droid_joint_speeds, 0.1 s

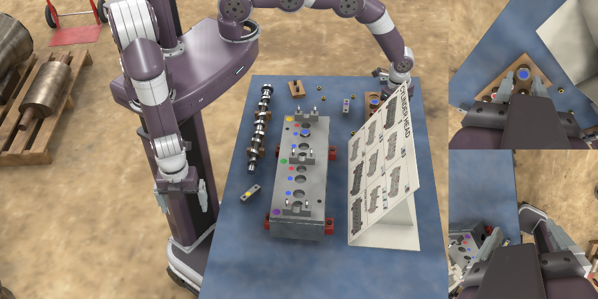R joints 33 19 34 121 1 6 18, 284 -333 231, 1 0 -100, -79 -61 0, 94. L joints 32 83 4 61 0 32 -54, 478 449 62, 0 0 -100, -38 -93 0, 42. Torso joints 899. Base. Camera 975 -797 1196, -53 49 -69, 75 65 -12

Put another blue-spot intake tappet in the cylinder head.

[0.01, -0.01, -0.01, 0.01, -0.01, 0.02, 0.00, 0.00, -0.03, 0.21, -0.04, -0.21, 0.00, 0.05, 0.03, 0.56, 0.000, 0.000, 0.000, 0.00]
